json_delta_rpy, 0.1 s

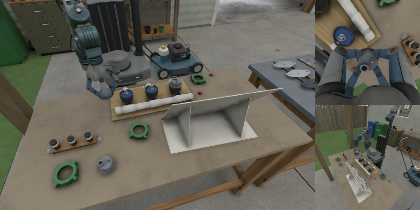R 385 -94 138, 1 -1 -100, 12 -99 1, 50, tips 0 -34 157, 35 0 157, 0 35 157, -34 0 157. Base. Camera 1021 -12 647, -67 19 -72, 28 96 -1

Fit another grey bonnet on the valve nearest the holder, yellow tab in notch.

{"arm": {"position": {"x": -6.0, "y": 20.4, "z": 2.9}, "rotation": {"roll": 0.0, "pitch": 0.0, "yaw": -2.0}, "grip": 0.22}}
